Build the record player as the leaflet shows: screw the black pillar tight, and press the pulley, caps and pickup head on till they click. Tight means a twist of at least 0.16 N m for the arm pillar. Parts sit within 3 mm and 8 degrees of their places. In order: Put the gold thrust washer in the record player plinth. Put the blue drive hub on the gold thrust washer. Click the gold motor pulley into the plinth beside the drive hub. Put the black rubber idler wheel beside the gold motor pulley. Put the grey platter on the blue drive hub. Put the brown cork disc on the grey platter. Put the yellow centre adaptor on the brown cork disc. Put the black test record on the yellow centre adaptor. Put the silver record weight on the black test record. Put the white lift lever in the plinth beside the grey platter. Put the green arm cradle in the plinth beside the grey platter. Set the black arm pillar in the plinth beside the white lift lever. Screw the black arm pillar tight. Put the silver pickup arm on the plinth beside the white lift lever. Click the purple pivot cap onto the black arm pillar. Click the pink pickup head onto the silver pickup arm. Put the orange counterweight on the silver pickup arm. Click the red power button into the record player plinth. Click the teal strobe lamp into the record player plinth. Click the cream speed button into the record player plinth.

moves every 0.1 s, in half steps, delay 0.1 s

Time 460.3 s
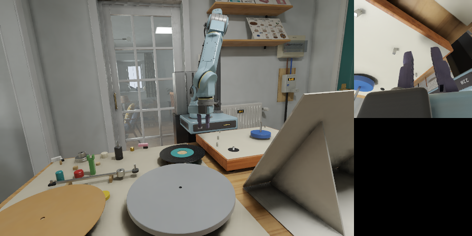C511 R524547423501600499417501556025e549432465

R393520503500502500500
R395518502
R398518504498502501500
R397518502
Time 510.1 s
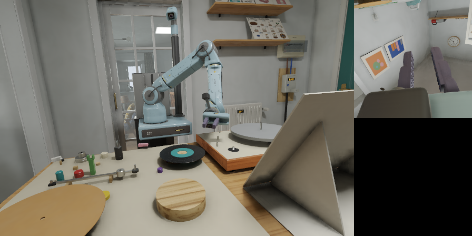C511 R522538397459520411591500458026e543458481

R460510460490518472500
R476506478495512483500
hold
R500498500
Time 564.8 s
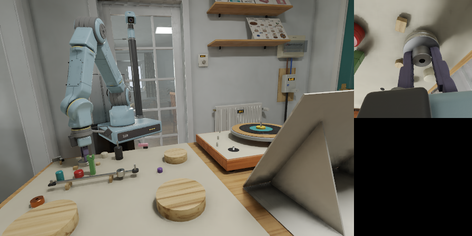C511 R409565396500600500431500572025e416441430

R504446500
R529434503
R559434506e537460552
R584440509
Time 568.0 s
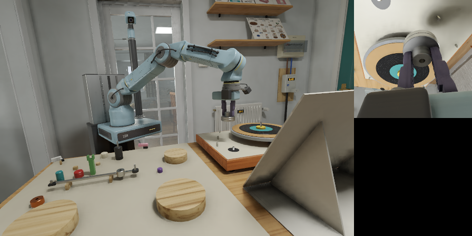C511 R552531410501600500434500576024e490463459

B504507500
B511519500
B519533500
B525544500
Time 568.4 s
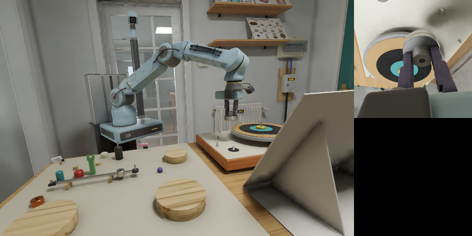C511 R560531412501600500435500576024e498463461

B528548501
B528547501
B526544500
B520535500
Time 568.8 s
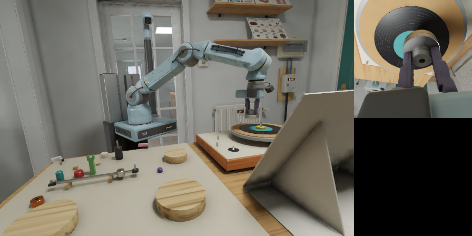C511 R584531417501600500435500576024e522463466

B513523500
hold
hold
hold
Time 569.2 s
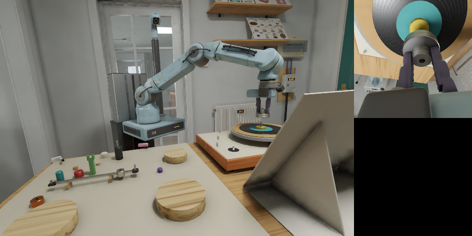C511 R591531419501600500435500576024e528463467

hold
hold
hold
hold
hold
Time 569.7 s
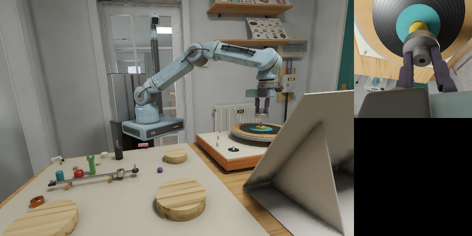C511 R590531419501600500435500576024e528463467

R499512498
R499526498
R499532498
R499528498
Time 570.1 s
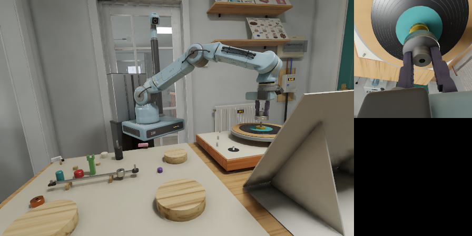C511 R591536418501600500435500576024e529465467

R499522498
R499520498
R500522500
R501524502
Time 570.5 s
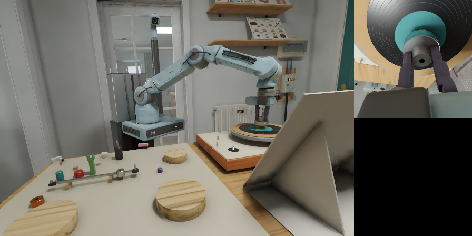C511 R590540418501600500435500576024e530467466

R502522499
R502512499
hold
hold
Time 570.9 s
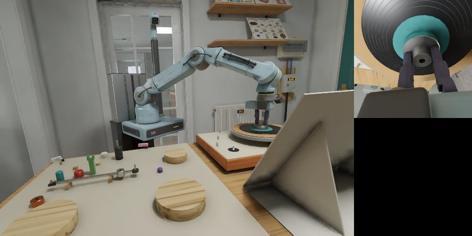C511 R590544418501600500435500576025e530468466

hold
R502500499500500500510
R502500499500500500509
hold
hold
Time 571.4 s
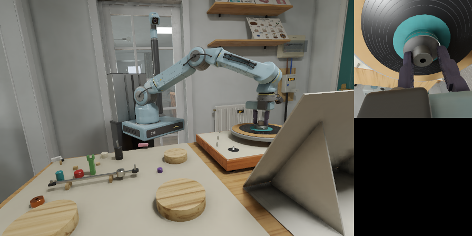C511 R591544418501600500435500576034e530469466

R500498500
R502498499
R501498497
hold
hold
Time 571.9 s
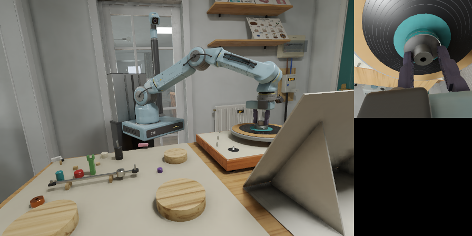C511 R591543418501600500435500576034e530469466

hold
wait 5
R498466501
R498438501498498501522
R490442502497490503500
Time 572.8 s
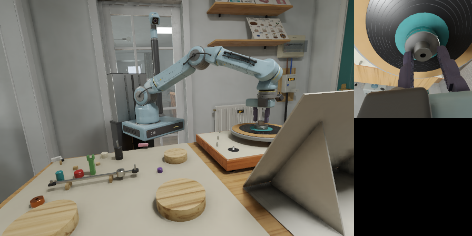C511 R590537418501600500435501576036e529466466

R481470506499480507500
R473492507498472510500
R467504509496466512500
R465510510496464512500
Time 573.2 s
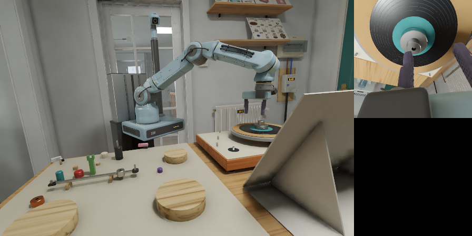C511 R586533419495600498423498564056e527462468

R465510510496464512500
R465508510496464512500
R467508509496464512500
R467508509496466512500
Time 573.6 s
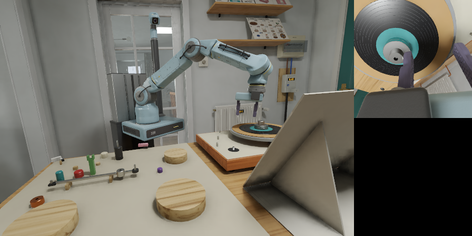C511 R577536421487599492408491538056e525456472

R465508510496466512500
R465508510496464512500
R466508507496464512500
R467510509497466514500
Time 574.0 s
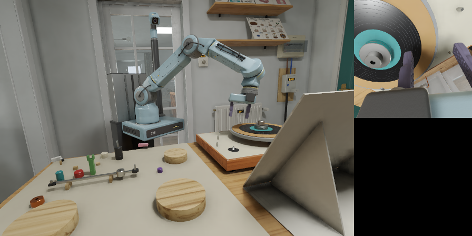C511 R571537423482597485403484515056e523452474

R467510509497464514500
R465508510500464515500
R464506508500466515500
R464508508501466517500
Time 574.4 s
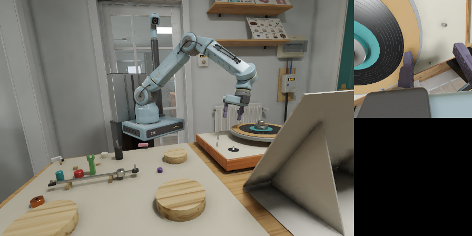C511 R563539425476595479404473489056e522448477

R467510509501466517500
R467508509502468516500
R465508510503468518500
R465508510504468520500
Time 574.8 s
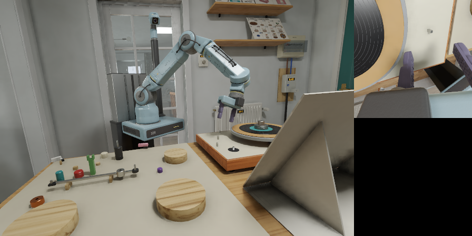C511 R556541427471592473414462466056e520446479

R465510510504468520500
R467508509504470520500
R469506509504472520500
R481504506501482513500
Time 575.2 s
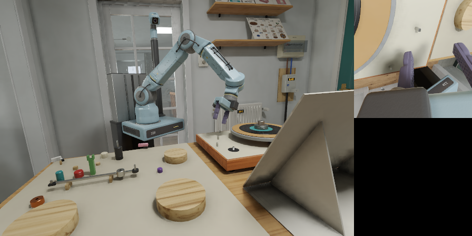C511 R549543429464587468431452446056e520444481

hold
hold
R500500500500500500500
R496500502501498502500
R484504504502486510500
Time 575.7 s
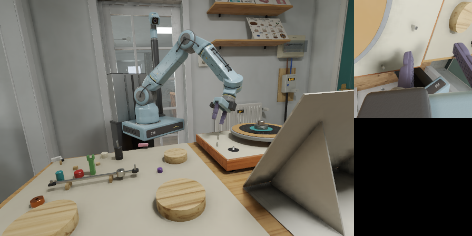C511 R547544430463586466436449442056e520444482

R473506507505474517500
R467508509506470519500
R467508509504470520500
R467508509505470522500
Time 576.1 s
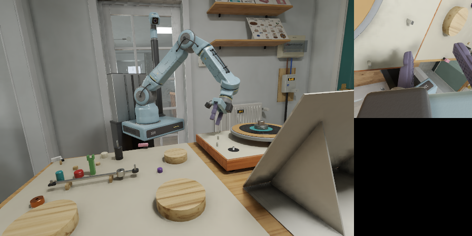C511 R541545431459582461455445430056e520443484

R467508509506470524500
R467508509507470523500
R465508510507472523500
R465508510508472525500
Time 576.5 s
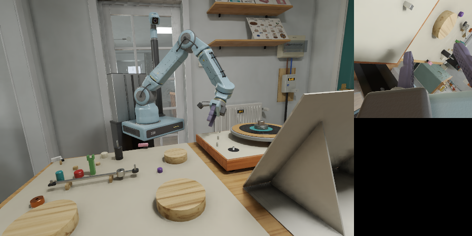C511 R534547433455577455482443420056e520442486

R465508510509472527500
R467508509509474527500
R465508510509476527500
R465508510511476528500
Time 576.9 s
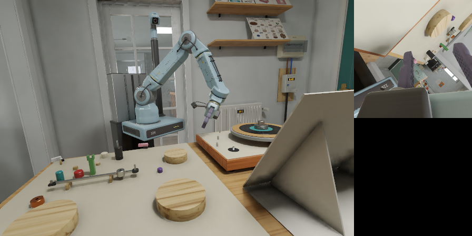C511 R526549435450571450509447416056e521443488

R465508510511476528500
R467506509511478526500
R468506511510478528500
R467506509510478528500
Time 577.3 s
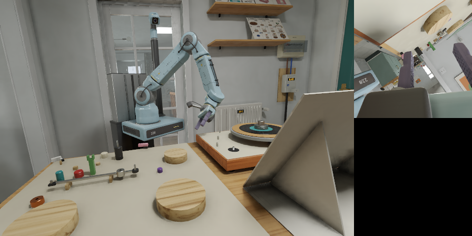C511 R519550437445564446534459416056e523445489

R467508509511478528500e509510501
R465508510512478530500
R467508509512476530500
R469506509510476528500
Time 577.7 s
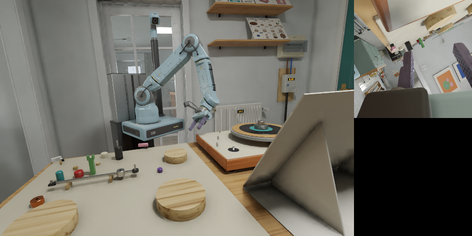C511 R512552440442556442556476421056e526447490

R467506509510478528500
R467508509511478528500
R472508510511480526500
R481504506507488517500
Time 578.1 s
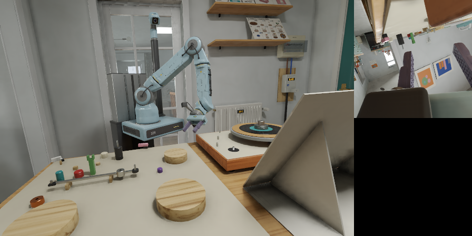C511 R505554442441549436572495431056e529451493

hold
hold
hold
B499499500
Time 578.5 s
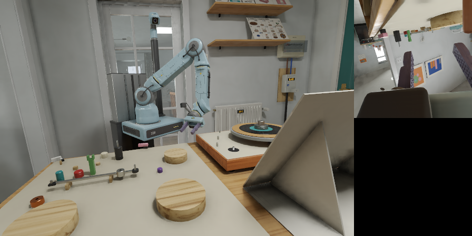C511 R503554442441548435574500433056e530451493

B498496500
B495490500
B490484500
B486477500
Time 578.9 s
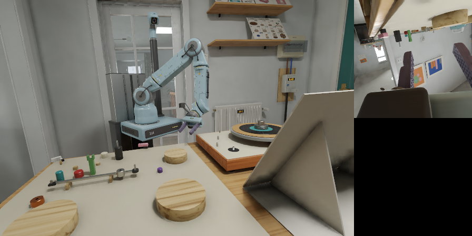C511 R500554441441548435574500433056e528451492

B483470500
B479464500
B475458500
B473453500
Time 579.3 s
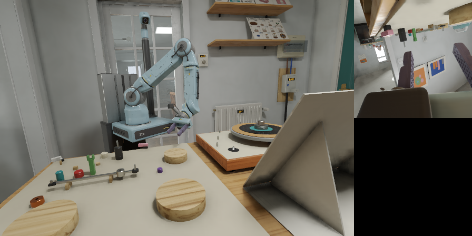C511 R482554438441547435574500433056e508451488

B471449500
B468446500
B467443500
B466441500
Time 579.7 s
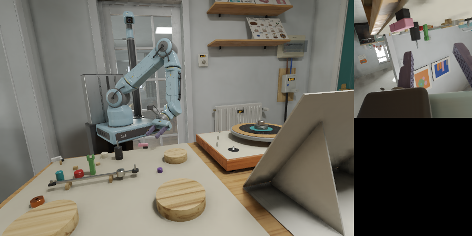C511 R459554433441548435574500433056e489451484

B465441500
B465439500
B465439500
B465440500
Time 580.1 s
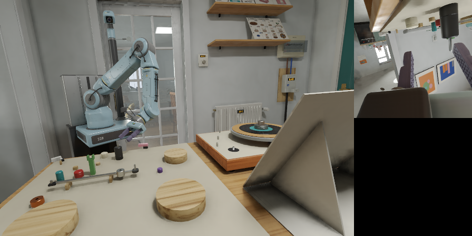C511 R425554425441548435574500433056e452451476

B466442500
B467444500
B469447500
B471451500
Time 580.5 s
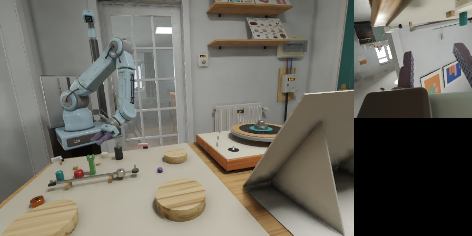C511 R397554420441548435574500433056e424451470

B474455500
B478461500
B480466500
R501500502 B484472500
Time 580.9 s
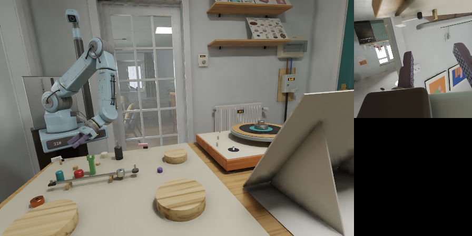C511 R377554415441548435574500433056e404451466

B487478501
B491486500
B496492500
hold
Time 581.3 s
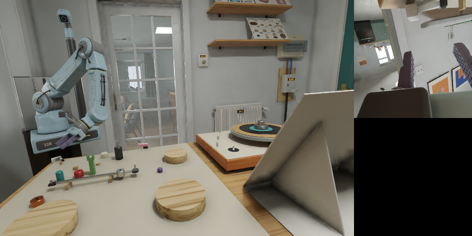C511 R369554414441548435574500433056e396451465

hold
hold
hold
hold
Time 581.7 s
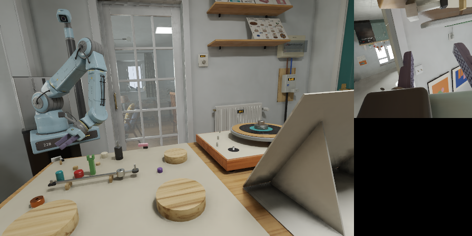C511 R369554414441548435574500433056e396451465

hold
R500510500500498500500
R498522501
R498536501500498500500
R500544500
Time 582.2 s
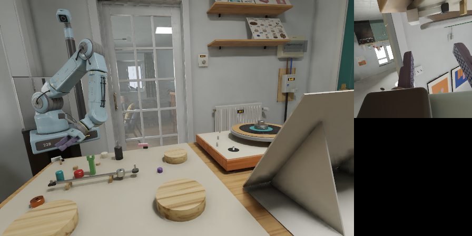C511 R369556414442547434575500434056e397453464

R500544500
R500538500
R502526499
R504518498
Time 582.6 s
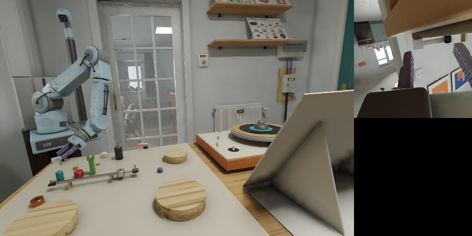C511 R369566414442547434575500434056e403463463

R503508497
hold
hold
R498500501500500500460
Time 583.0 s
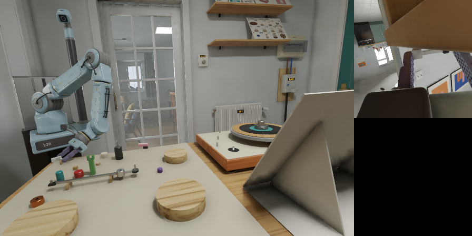C511 R370568413442548434575500434056e404464462

R500500500500500500460
R500500500500500500460
R500500500500500500490
R500500500500500500490
